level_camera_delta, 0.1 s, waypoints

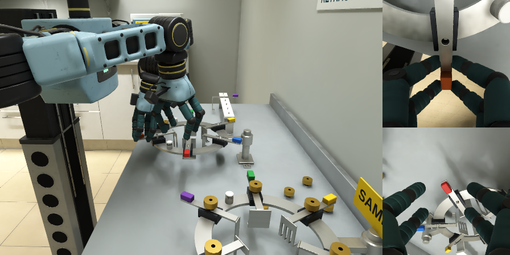R -30 254 601, 8 99 13, -84 0 54, 49, tips 19 -32 131, 19 33 131, -19 32 131, -19 -32 131. L -149 332 723, -23 97 -9, 34 -1 -94, 6, tips 19 11 129, 19 -12 130, -19 -11 131, -19 12 130. Base. Camera 452, 0 39 92, 100 0 0

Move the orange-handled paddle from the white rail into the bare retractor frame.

R500500500501500501500t500499500i500500500m500500500r500500500 L501509500500499501494t500470481i500543463m500546458r500455461 B500500500
